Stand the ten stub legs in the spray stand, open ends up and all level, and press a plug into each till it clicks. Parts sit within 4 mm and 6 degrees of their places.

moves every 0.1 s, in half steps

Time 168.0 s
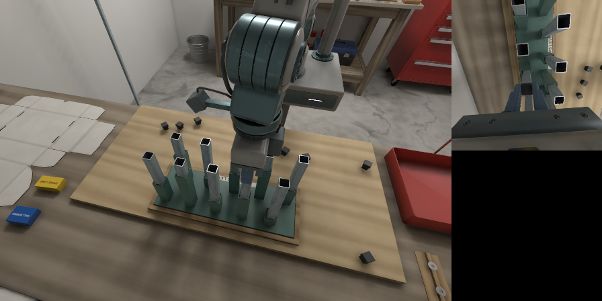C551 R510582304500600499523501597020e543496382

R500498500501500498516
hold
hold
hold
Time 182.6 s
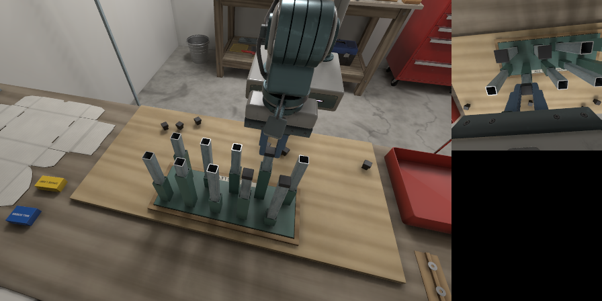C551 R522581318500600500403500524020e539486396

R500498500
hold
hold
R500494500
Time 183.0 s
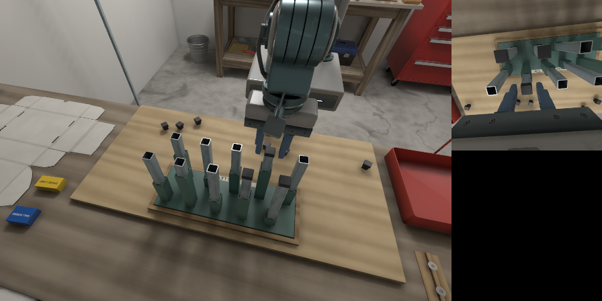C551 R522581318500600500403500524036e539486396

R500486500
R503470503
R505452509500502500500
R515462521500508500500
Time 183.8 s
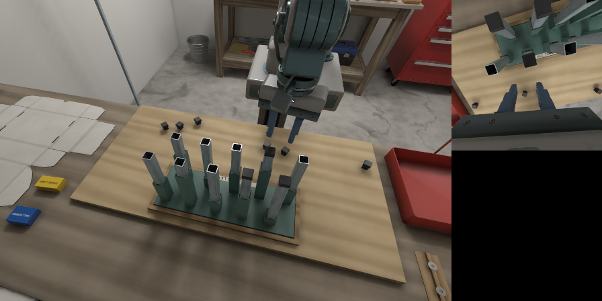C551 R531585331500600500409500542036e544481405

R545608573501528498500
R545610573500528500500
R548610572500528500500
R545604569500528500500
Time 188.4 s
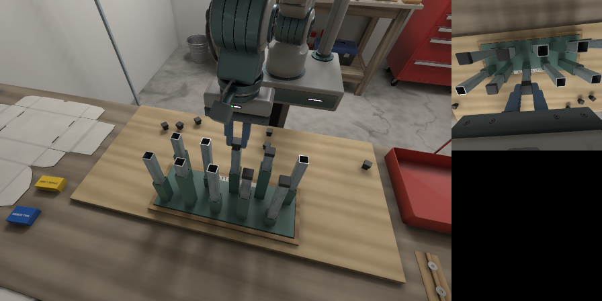C551 R505579322500600500403500524020e533486398

R502534501
R500528500
R500520500
R500512500
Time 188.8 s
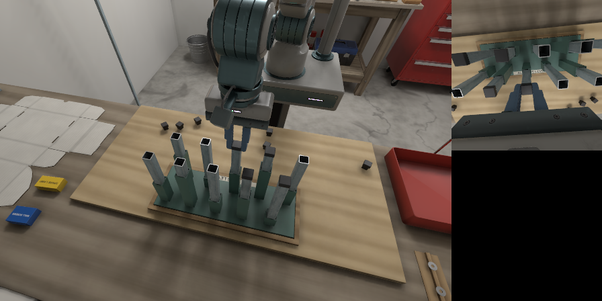C551 R505581322500600500403500524020e532487397

R500502500
R500500500
hold
hold
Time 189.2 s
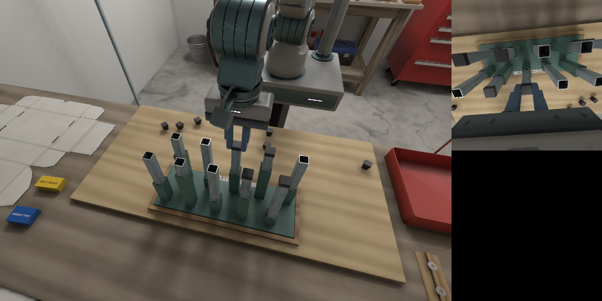C551 R505581322500600500403500524020e532487397

R500500500500500500516
hold
hold
hold
R500494500
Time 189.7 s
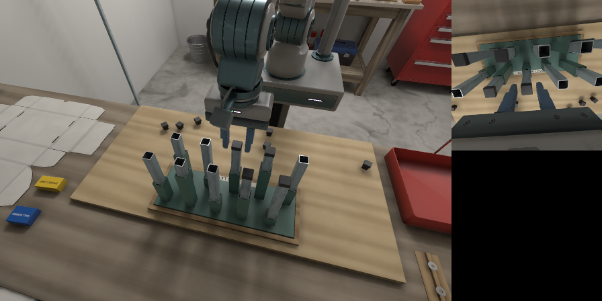C551 R505581322500600500403500524036e532487397

R500484500
R503468503500502500500
R507452509
R516462524500506500500
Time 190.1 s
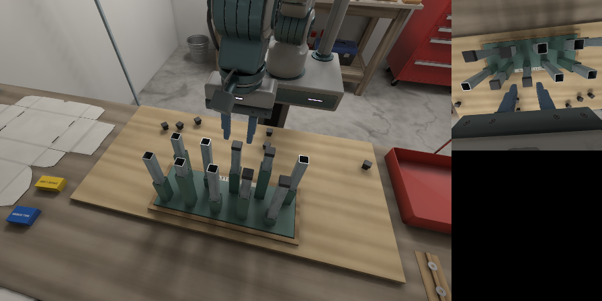C551 R506575323500600500403500525036e534485400

R530496543500510500500
R541542558500514500500
R547578570501516498500
R551600576503516499500
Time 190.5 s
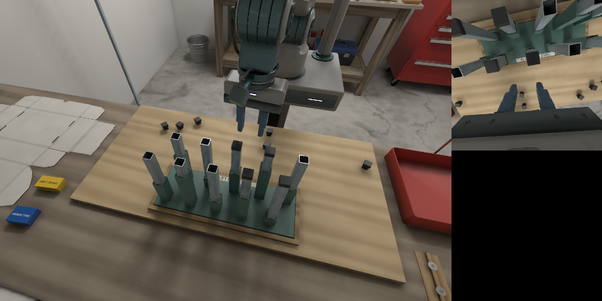C551 R514585336501600500406501535036e538481406

R553608576502516501500
R553608574500516500500
R551608574500516500500
R549604570500516500500
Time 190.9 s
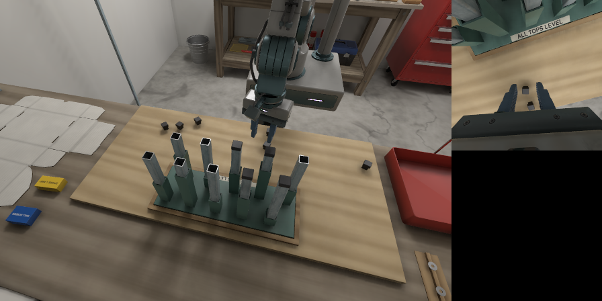C551 R524605350500600500410500544036e540481406

R546596565500516500500
R537574552500512500500
R523546533500508500500
R511522515
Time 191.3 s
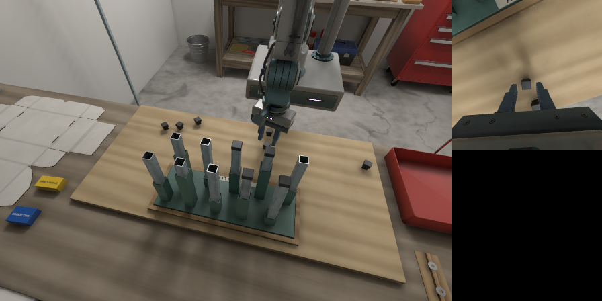C551 R532621361500600500415500553036e541484399

hold
hold
hold
R500518500
R500534500
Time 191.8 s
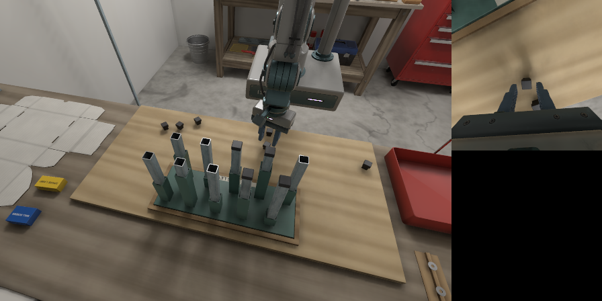C551 R532622361500600500415500553036e541485398

R499530497
R499512497500500500464
hold
hold
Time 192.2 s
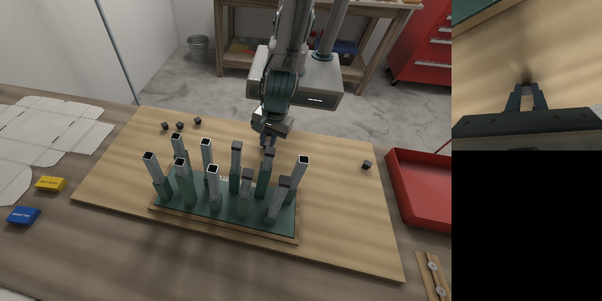C551 R532627361500600500415500553020e540487394

hold
hold
R492492499
R481480494500498500500
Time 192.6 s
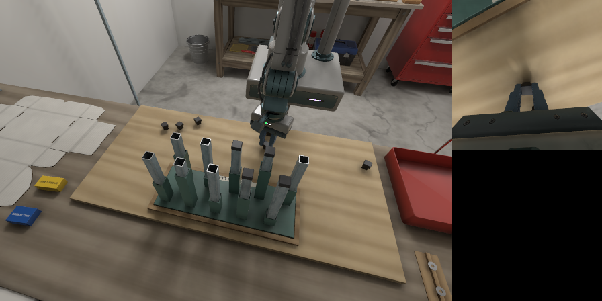C551 R531626361500600500415500552020e540487395

R458456482500496500500
R434430470500492500500
R420412462500488500500
R415404455500488500500
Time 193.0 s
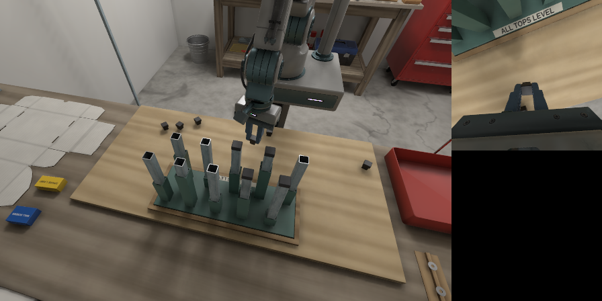C551 R517611354500600500412500547020e536483403

R418400448500488500500
R425398442500488500500
R435400438500488500500
R444400431500488500500
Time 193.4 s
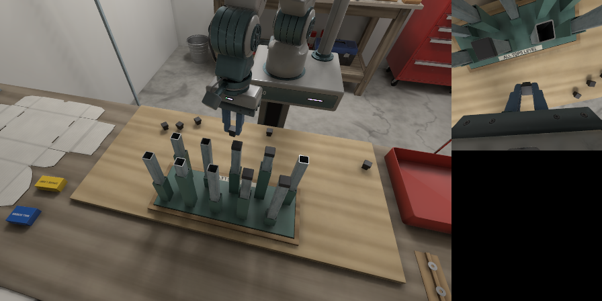C551 R502589342501600500408500539020e534481407

R455402422500488500500
R462404415500488500500
R471418410500486500500
R477442406500488500500e468538447
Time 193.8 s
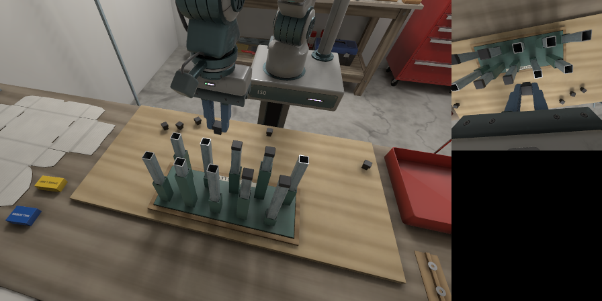C551 R495570324501600501405501530020e530485401

R483492406500488500500e466548436
R488536415498490499500e470556431
R495550439497492501500
R499536467
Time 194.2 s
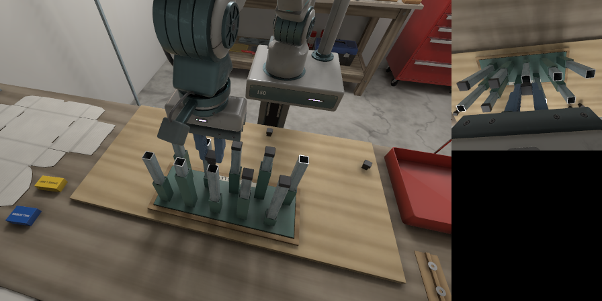C551 R493575309501600500403501524020e524495389

R500516489
R499506497500500500500
hold
hold
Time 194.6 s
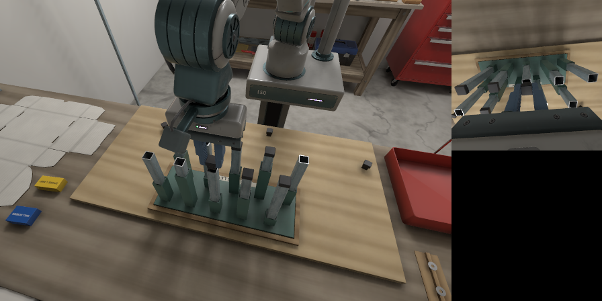C551 R493577308501600500403501524020e524497387

R500500500
hold
hold
R503500499
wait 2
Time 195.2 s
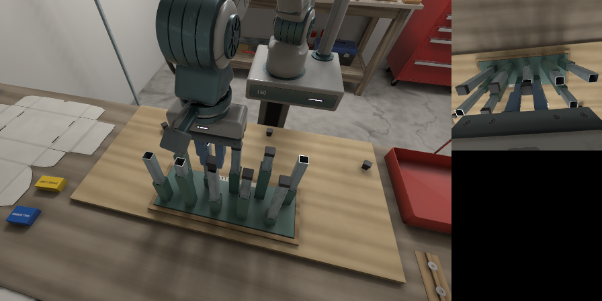C551 R493577308501600500403501524020e524497387

hold
R497502501
R497506501
R497514501
R500522500
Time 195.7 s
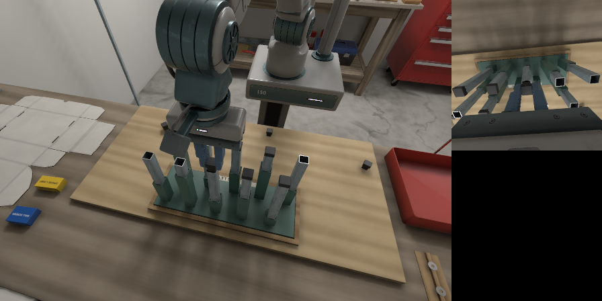C551 R492579308501600500403501524020e524497387

R500530500
R500536500
R500528500
R500520500
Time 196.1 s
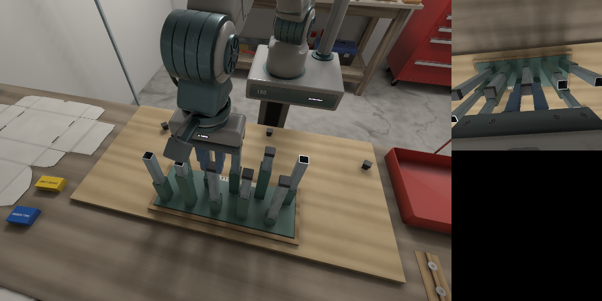C551 R492581308500600500403500524020e523498386

R500512500
R500502500
R500500500
hold
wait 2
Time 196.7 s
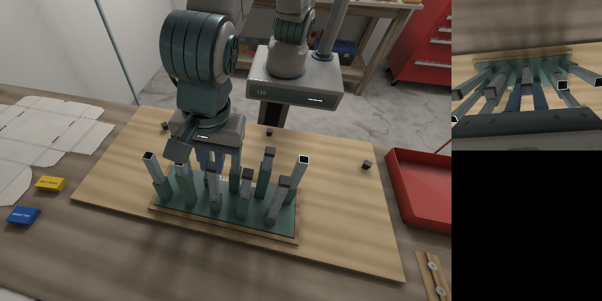C551 R492581308500600500403500524020e524498386

hold
R499500502
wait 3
R500500500500500500516
hold
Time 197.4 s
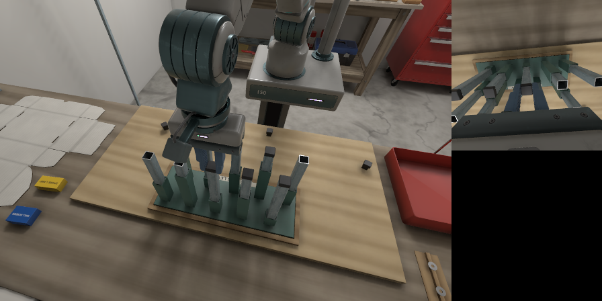C551 R492581308501600500403501524034e523498386

R500498500
hold
R500494500
R500486500
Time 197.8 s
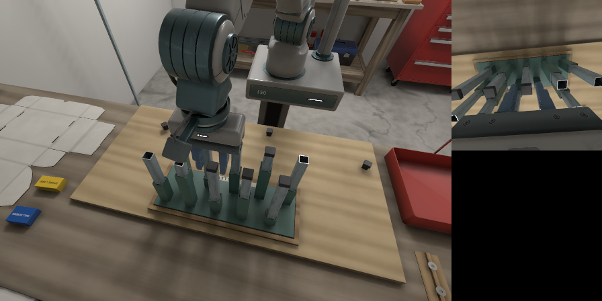C551 R492581308501600500403501524036e524498386

R498472504
R495456511500502500500
R483456530500508500500
R467472553500516500500
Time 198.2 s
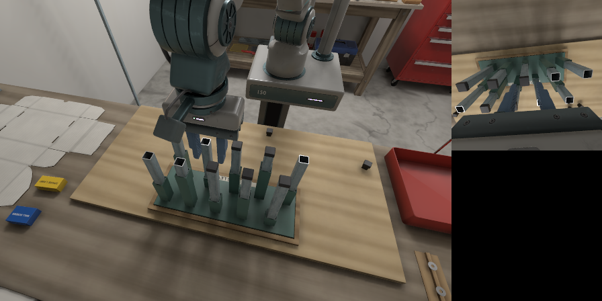C551 R492574309501600500403501525036e524495390

R454488574500522500500
R446498588500524500500
R443508593500526500500
R443524593500526500500
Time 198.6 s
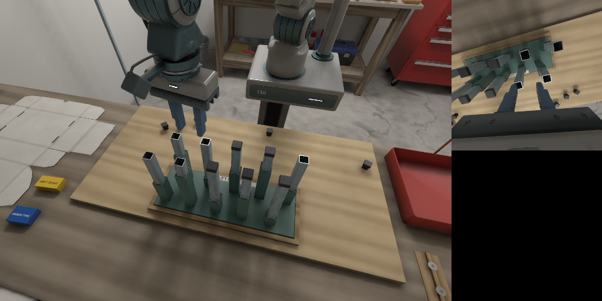C551 R482572325500600499408501540036e524488400

R444546591503526499500
R445566590503526499500
R444580591500526500500
R443586593500526500500
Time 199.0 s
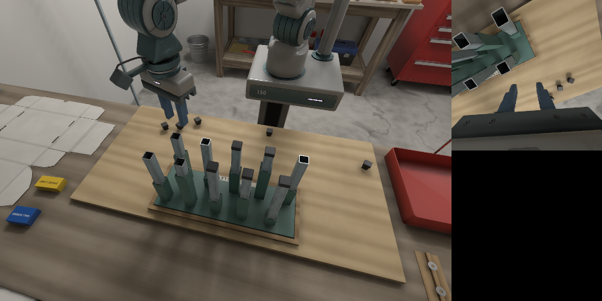C551 R470583344501600500418501557036e520487406

R443586593500526500500
R444588591500526500500
R444586591500526500500
R444586591502526501500
